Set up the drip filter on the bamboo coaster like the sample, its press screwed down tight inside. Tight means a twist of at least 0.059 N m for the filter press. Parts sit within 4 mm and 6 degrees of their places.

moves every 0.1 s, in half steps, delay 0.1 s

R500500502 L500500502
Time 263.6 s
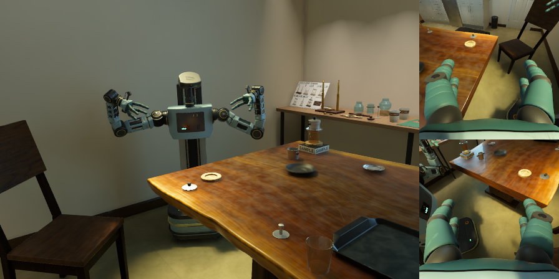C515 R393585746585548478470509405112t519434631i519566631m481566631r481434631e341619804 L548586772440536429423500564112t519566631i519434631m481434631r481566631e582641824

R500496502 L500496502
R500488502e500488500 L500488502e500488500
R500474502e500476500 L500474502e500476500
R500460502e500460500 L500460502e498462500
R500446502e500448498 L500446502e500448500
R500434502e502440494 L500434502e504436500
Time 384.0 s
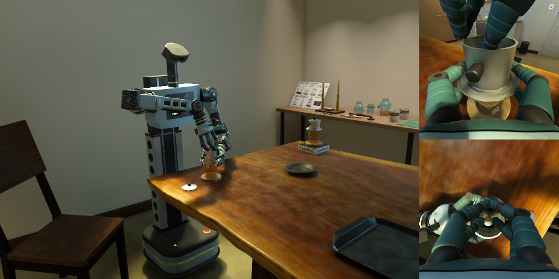C515 R499616638532593479446500416000t519497630i519507630m481512631r481485630e409550626 L496632640464510407407500536056t519536631i519464631m481460631r481540631e513630768

R490498495498648498500
R488498497498650500500
R486498499498650500500
R486498503498650502500
R486498505498648502500
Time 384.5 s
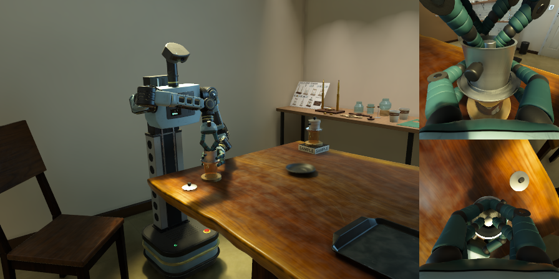C515 R496616637499592462400500504000t519497630i519507630m481512631r481485630e426547630 L496632640464510407407500536056t519536631i519463631m481460631r481540631e513630767

R487500509498648502500e560516526
R489500511498648500500 Li501521496m501524496r501476496
R491500513500648500500
R493500514500648500500
R495500514500648500500
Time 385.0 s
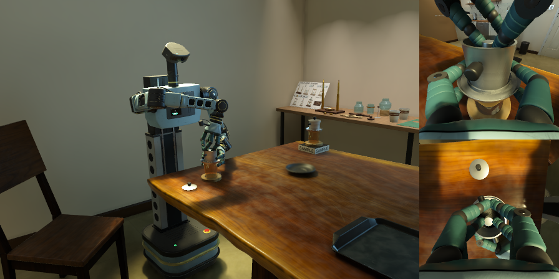C515 R493616639466592482453500588000t519497630i519507630m481512631r481485630e437551635 L496632640464510407407500536056t519536631i519463631m481460631r481540631e513630767

R497500516500648500500
R499500516500648500500
R503498514502648500500
R505498512502646500500
R505498508502628500500
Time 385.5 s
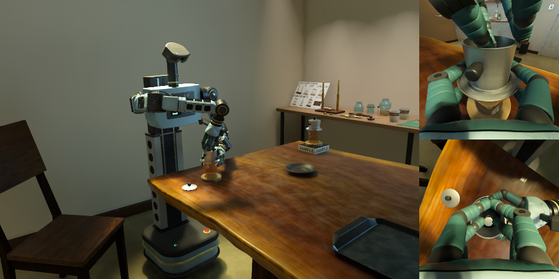C515 R494616643469592522559501580000t519497630i519507630m481512631r481485630e434555633 L496632640464510407407500536056t519536631i519463631m481460631r481540631e513630767

R506498506502602500500
R504498504502564500500
hold
hold
R498498502502504500500
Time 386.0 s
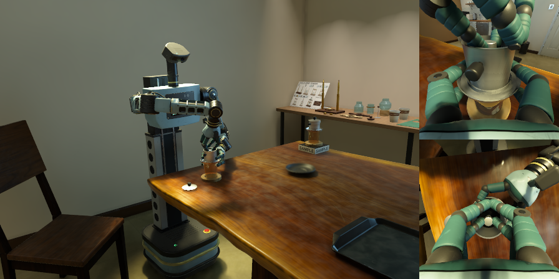C515 R495616644482592534589501546000t519497630i519507630m481512631r481485630e429556630 L496632640464510407407500536056t519536631i519463631m481460631r481540631e513630767

hold
hold
Rt500515491i500475484m500473484r500526486
Rt500503497i500489493m500485493r500515494
Rt500490500i500506499m500500498r500502499
Rt500486501i500512501m500506500r500497501
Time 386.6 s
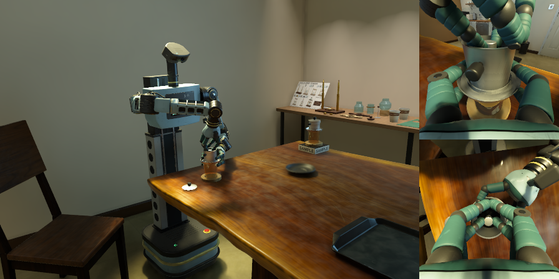C515 R495616644482592534589501545000t519495630i519506630m481513631r481485630e429556630 L496632640464510407407500536056t519536631i519464631m481460631r481540631e513630767

Rm500506500r500496501
Rr500496501
Rm500504501r500496501
R500500502m500504501r500496501
R500494502r500495501
R500486502m500504501
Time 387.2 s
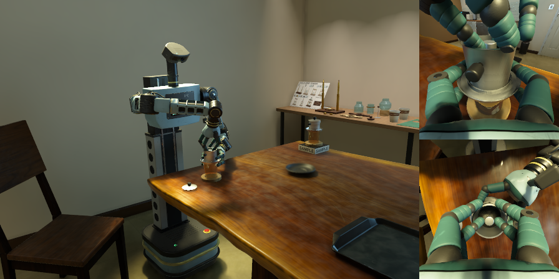C515 R495616644482592535589500545019t519482631i519518631m481517631r481483631e429556630 L496632640464510407407500536056t519536631i519463631m481460631r481540631e513630768

R498480502500488500500
R496482500500464500500
R494488498500432500500m500499500r500501500
R492494495500398500500
R492498493500374500500e548488527
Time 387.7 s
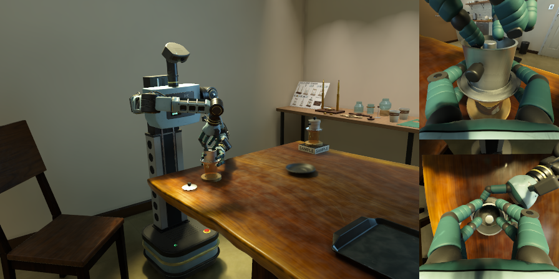C515 R494613643477592531581500559020t519482631i519518631m481521631r481479632e431555631 L496632640464510407407500536056t519536631i519464631m481460631r481540631e513630768

R493498491500360500500r500502500
R495498490500354502500m500499500
R497498488498352502500
R499498486498352502500
R503498488498352500500
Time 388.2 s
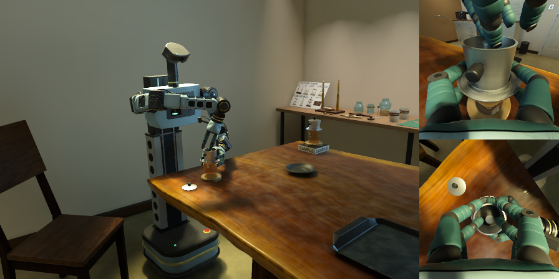C515 R493613640461592500500499600020t519482631i519518631m481519631r481481631e438552635 L496632640464510407407500536056t519536631i519464631m481460631r481540631e513630768

R505498488500354500500
R509498493500354500500
R509498493500354502500
R512498497498352500500
R512500499498352500500e433486476
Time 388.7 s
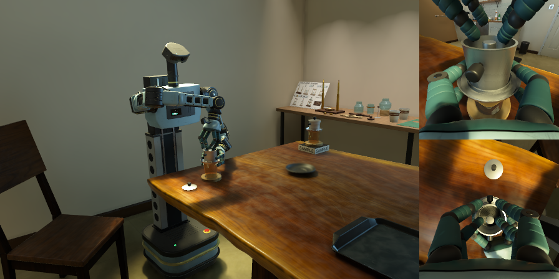C515 R495613637480592467414500551020t519482631i519518631m481519631r481482631e433548633 L496632640464510407407500536056t519536631i519464631m481460631r481540631e513630768

R512500503500352500500e425490475
R512498505500354500500
R511498509500354500500
R509498511500354500500
R507498512500354500500
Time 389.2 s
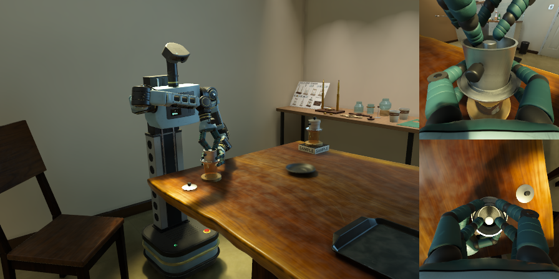C515 R498613637518592466413500451020t519482631i519518631m481519631r481482631e419547628 L496632640464510407407500536056t519536631i519464631m481460631r481540631e513630768

R505498512500354498500
R503498514502354498500
R501498514502354498500
R499498514502352498500e486530495
R497500514502352498500
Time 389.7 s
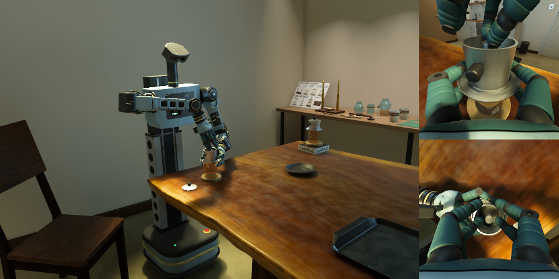C515 R500613640538593498497499400020t519482631i519518631m481519631r481482631e405553625 L496632640464510407407500536056t519536631i519464631m481460631r481540631e513630768

R495498512502352498500
R493500512502364498500
R493506512502386498500
R493512510502418500500
R496516506
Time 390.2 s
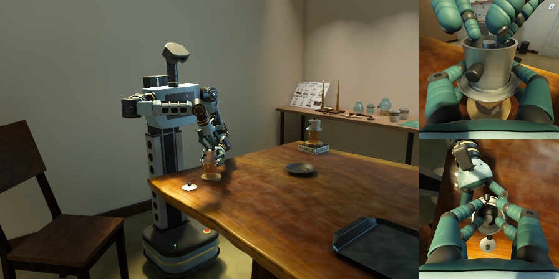C515 R499613643523592531581500441020t519482631i519518631m481519631r481482631e410559625 L496632640464510407407500536056t519536631i519464631m481460631r481540631e513630768

R498512504500480500500t500504501i500495500m500494500r500506500
hold
Rt500505500i500495500m500494500r500506500
Rt500506500i500495500m500499500r500500499
Rt500506499i500495500r500500499
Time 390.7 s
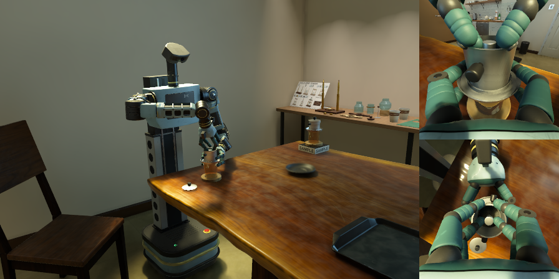C515 R498615644516592536591500459012t519486632i519514631m481515632r481484632e413561625 L496632640464510407407500536056t519536631i519464631m481460631r481540631e513630768

Rt500506500i500495500
Rt500505500i500495500
Rt500505500i500495500
Rt500502499i500497499m500495498r500504499
Rt500507496i500488494m500485494r500514495
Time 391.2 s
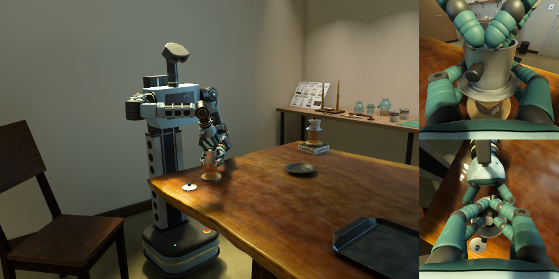C515 R498615644516592536591500459000t519494631i519507631m481514631r481484631e413561625 L496632640464510407407500536056t519536631i519464631m481460631r481540631e513630768

R500500502500512500500t500514492i500478487m500475488r500525489
R502502500500534500500t500519488i500472480m500468481r500532482
R504502498500568500500t500518489i500473481m500469482
R506502494500602500500i500473482e458480497
R507500492500628500500t500517490
R505500490500640498500
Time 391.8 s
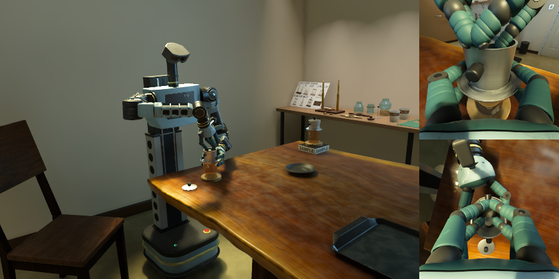C515 R499616643526592529574500433000t519496630i519506630m481512631r481485631e409560625 L496632640464510407407500536056t519536631i519463631m481460631r481540631e513630768

R503500488500644498500
R501500488500646498500e508460507
R499500488500648498500
R497500490500648498500
R495500490498648498500
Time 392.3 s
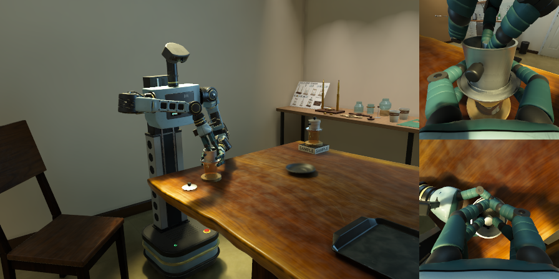C515 R500616640537593494484500401000t519496630i519506630m481512631r481485631e406552625 L496632640464510407407500536056t519536631i519464631m481460631r481540631e514630768

R493500489498648498500
R491500491498648498500
R488500495498648500500e591490524
R486500497498648500500
R486500501498648502500
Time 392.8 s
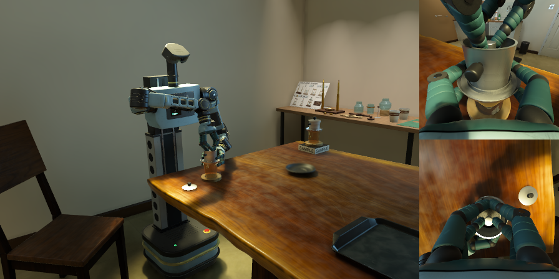C515 R498616637514593465407501463000t519496630i519506630m481513631r481485631e420549628 L496632640464510407407500536056t519536631i519463631m481460631r481540631e513631767

R486500503498650502500 Lt500490499i501520496m501523496r501477496
R486500507498650502500
R487500509498648502500
R489500511498648502500
R491502513500648502500
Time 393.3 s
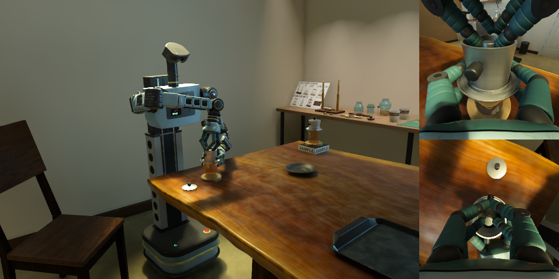C515 R494616637476592470421500562000t519496630i519506630m481513631r481486631e435551633 L496632640464510407407500536056t519536631i519463631m481460631r481540631e513630767

R493502516500648500500 Lt500491499i501520496m501522496r501477496
R495500516500648500500e506516500 Li501520496m501522496r501477496
R499500516500648500500 Li501519496m501522496r501477496
R501500514502648502500 Li501519496m501522497r501478497
R505500512502648500500 Li501519496m501522497r501478497
